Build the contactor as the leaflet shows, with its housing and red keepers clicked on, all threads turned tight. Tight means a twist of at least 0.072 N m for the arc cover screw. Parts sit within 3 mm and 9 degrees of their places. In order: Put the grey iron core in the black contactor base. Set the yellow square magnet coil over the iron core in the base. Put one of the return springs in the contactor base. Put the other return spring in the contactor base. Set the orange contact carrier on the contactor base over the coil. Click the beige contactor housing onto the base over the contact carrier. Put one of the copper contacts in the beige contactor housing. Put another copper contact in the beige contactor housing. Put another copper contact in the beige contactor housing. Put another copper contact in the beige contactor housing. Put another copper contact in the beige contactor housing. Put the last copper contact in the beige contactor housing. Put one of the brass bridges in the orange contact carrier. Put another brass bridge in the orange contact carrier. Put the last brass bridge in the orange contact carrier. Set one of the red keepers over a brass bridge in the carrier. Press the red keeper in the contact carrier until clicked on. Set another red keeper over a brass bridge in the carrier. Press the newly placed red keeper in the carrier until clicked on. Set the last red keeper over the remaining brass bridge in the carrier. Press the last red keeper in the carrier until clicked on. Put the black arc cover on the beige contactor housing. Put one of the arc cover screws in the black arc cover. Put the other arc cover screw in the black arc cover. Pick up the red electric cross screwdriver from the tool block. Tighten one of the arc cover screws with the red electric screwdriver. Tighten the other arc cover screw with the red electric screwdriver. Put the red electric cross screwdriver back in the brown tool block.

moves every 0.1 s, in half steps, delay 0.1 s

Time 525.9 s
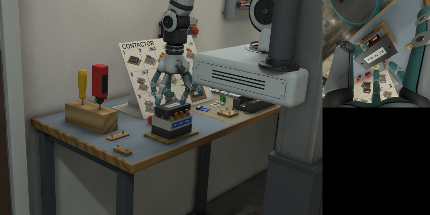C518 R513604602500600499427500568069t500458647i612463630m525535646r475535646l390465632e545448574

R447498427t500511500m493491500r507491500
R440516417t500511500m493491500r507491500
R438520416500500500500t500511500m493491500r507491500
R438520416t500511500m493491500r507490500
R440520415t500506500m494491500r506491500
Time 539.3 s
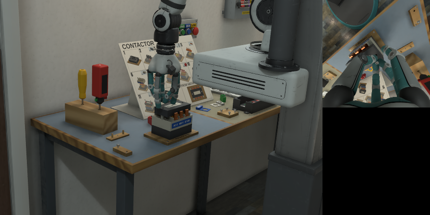C518 R506603593500600500427500569001t500492646i533490655m506508646r494506645l466489656e542448569

Ri520493501l483495500
Ri523492501l482494500
Ri523493499l480493498
Ri519494497l482494497
Ri517495496l482494496
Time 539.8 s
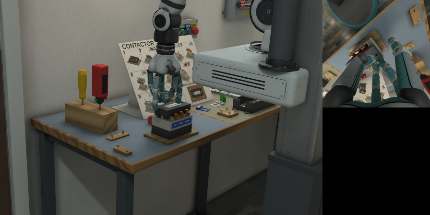C518 R506603593500600500427500569001t500492646i559481655m506508646r494506645l443482655e542448569

Ri517494495l481494495
Ri517494494l481494494
hold
hold
Ri494502500l505502500
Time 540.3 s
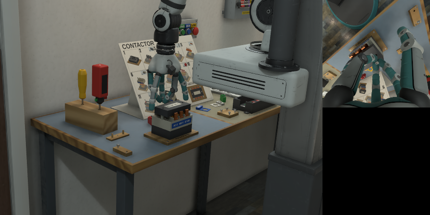C518 R506603593500600500427500569001t500492646i582473648m505508646r494506645l418473648e542448569

Ri474509506l526508506
Ri474509505l526508505
Ri474508502l526508503
Ri474508499l526508500
Ri476508498l525508498
